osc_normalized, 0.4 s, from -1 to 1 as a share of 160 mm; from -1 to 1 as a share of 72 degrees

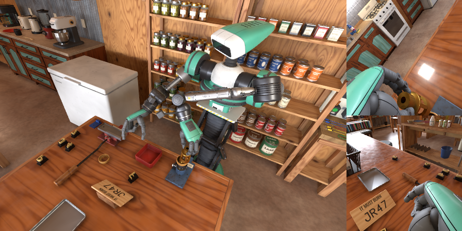R 611 -142 212, 47 41 -78, 66 -75 0, 48, tips 15 4 125, 15 90 126, 6 43 74, -10 40 66, -21 39 60. L 510 90 221, 1 0 -100, -27 -96 0, 21, tips 15 -29 124, 24 -65 125, 6 -65 125, -10 -43 56, -22 -42 51. Base. Camera 944 328 794, -62 -47 -62, -64 77 6

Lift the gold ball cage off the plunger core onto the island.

[0.000, 0.000, 0.000, 0.000, 0.000, 0.000, -0.01, 0.000, 0.000, 0.000, 0.000, 0.000, 0.000, 0.000, 0.000, 0.000, 0.000, 0.000, 0.000, 0.000, 0.000, 0.000, 0.136, 0.197, -0.263, 0.006, 0.003, -0.409, 0.87, 0.000, 0.000, 0.000, 0.000, 0.000, 0.000, 0.006, -0.001, 0.000, 0.000, 0.000, 0.000, 0.000, 0.000, 0.000, 0.000, 0.000, 0.000]
